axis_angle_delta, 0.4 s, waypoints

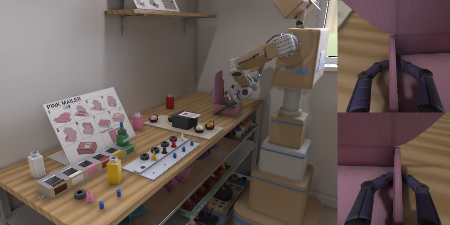R 475 -120 24, 74 13 -66, 17 -98 0, 4, tips 0 -7 145, 0 14 146. L 437 97 24, 74 13 -66, 17 -98 0, 18, tips 0 17 146, 0 -17 147. Base. Camera -286 1677 578, 56 -77 -31, -81 -58 -1

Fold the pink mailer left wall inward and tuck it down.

right position: -2.6 5.4 0.0; rotation: 0.03 -0.10 -0.99 7.1; gripper: 0.0; thumb: 0.0 0.6 -0.3; index: 0.0 -1.8 -0.8
left position: 0.3 5.6 -0.2; rotation: 0.00 0.02 -1.00 7.6; gripper: 0.2; thumb: 0.0 -0.8 0.0; index: 0.0 0.9 -0.1
base: 0.0 0.0 0.0
